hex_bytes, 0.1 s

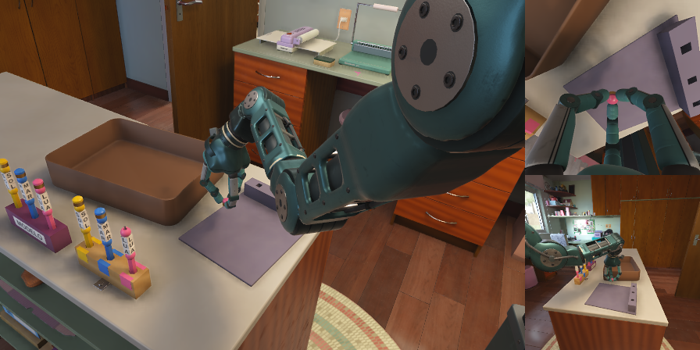R -49 534 685, 0 100 0, 99 0 -13, 13, tips 0 -15 152, 13 7 152, -13 8 152. Base. Camera 614, 3 56 83, 100 -6 0

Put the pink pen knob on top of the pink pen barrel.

800800789800800800FFA800800800800800800800800800800800800
